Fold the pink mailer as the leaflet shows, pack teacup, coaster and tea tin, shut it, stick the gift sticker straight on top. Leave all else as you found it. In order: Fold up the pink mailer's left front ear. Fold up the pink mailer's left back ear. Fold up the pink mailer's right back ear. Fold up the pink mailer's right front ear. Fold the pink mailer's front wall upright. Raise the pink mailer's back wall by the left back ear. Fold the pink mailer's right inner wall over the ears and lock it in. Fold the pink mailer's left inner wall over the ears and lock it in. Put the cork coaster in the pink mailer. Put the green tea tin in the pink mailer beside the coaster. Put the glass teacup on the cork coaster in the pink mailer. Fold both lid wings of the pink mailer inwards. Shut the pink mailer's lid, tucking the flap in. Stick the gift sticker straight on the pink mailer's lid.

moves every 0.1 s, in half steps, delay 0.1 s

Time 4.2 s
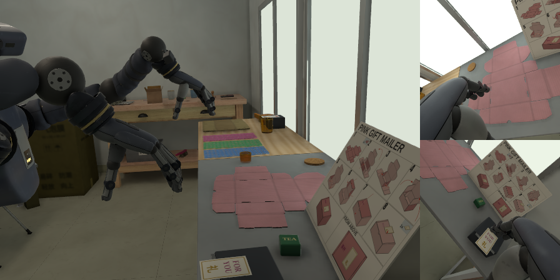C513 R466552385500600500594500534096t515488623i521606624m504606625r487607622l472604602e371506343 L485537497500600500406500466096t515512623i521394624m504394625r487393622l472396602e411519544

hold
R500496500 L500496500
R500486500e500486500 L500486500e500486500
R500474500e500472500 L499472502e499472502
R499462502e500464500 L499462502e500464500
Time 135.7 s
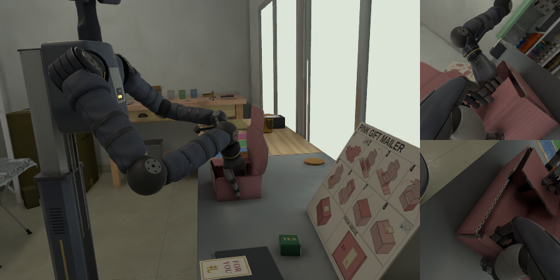C513 R516606502523593472499529596010t515537623i520561624m504563624r487560621l472563609e459563432 L513591549522589461501540592054t514487624i521418625m504418626r488416621l473415609e443548636

L498522496534492503500t501498500m500501500r499504500l500503500
L498522499530494502500t501489499i500505500m500502499r500506500l500506500e529478496
L499524502523496501500e521488494
L500526503519496503500t500492500i500504500m500502500r500503500l500503500
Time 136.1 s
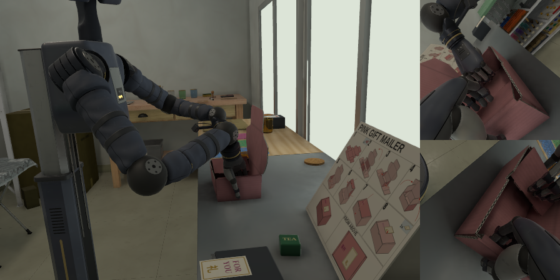C513 R516606502523593471499530595010t515537623i520561624m504563624r487560621l472563609e459563432 L512596549522597485496516599054t515488624i521419625m504419625r487421621l473419609e450543636

L499526504519496503500t501494500i500503500m500502500r500503500l500502500
L500526506523496501500t501493500i500504500m500503500r500503500l500503500
L499526507529494503500t501493499i500504500m500503500r500503500l500503500
L499522507530494502500i500505500m500504500r500503500l500503500
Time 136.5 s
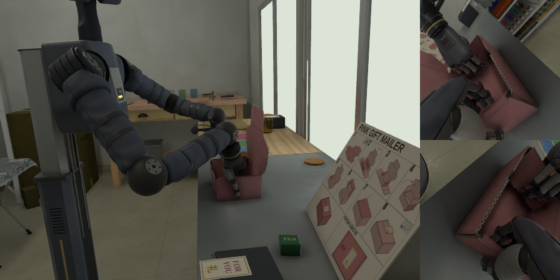C513 R516606502523593471499530596010t515537623i520561624m504563624r487560621l472563609e459563432 L512601550521598501492500600042t515480624i521424625m504422625r488425622l473423609e453543634

L499512504518496500500t500496500i500505500m500504500r500504500l500504500
L500504503507498501500t500497500i500502500
Lt499505501i500497500m500500501r500497500l500497500
L502502501
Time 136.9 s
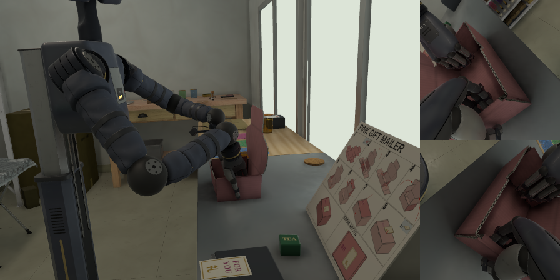C513 R516606502523593471499530596010t515538623i520561624m504563624r487560621l472563609e459563433 L511604552519597516489486598032t516475624i521429625m504427625r488430621l473428609e456543631

Li500497501
hold
R502500501500500500500
Li501500500
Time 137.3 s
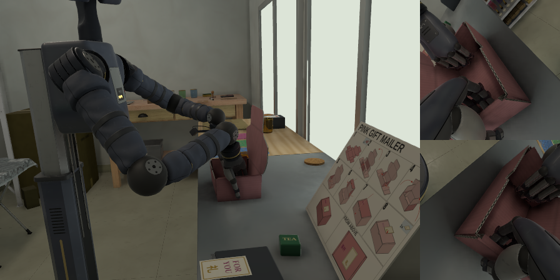C513 R516606502523593471499530596010t515537623i520561624m504563624r487560621l472563609e459563433 L511604552519597516489485598040t515480624i521425626m504426626r488426622l472424609e456543631

Lm500500499
R501502498t500503499m500499500 L500500500i500501499
hold
Rt501504499i500499499 Li500502500
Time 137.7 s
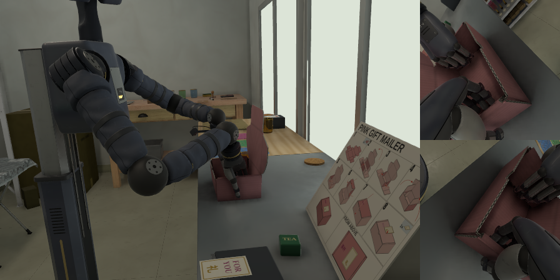C513 R516606502523593472498529596009t515538623i521562624m504563624r487561621l472563609e459563432 L511604552519597516489486598040t515481624i521424626m504426625r488426622l472424609e456543631

R500506497t501506499i500497499m500499500 L502498501
R500510497496502499500t501506498m500498499 L503498503498500499500m499501500
R500512497t501507498i500496499r501498499l500499500
Rt501508497i500496499m500497499 Li500503499
